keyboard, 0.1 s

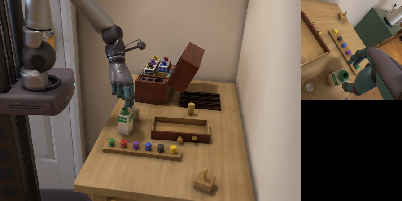R -72 538 1056, 0 100 0, 35 0 -94, 49, tips 15 15 125, 24 78 125, 6 79 126, -10 40 66, -21 39 60. Base. Camera 667, 1 45 89, 100 -3 0

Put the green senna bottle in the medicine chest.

-
